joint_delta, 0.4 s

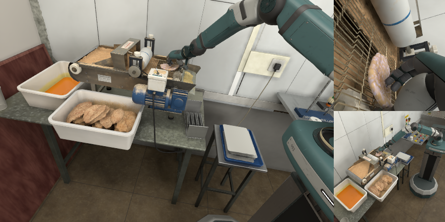R joints 62 60 72 -6 -37, 415 -681 1054, -15 -49 -86, 83 -53 16, 44, tips 15 22 124, 20 82 125, 4 79 125. Torso joints 815. Base. Camera 513 283 1465, -7 -79 -60, -99 0 12

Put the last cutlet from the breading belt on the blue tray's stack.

R499507487513499488t500504500i501491499m500495499 B500500500
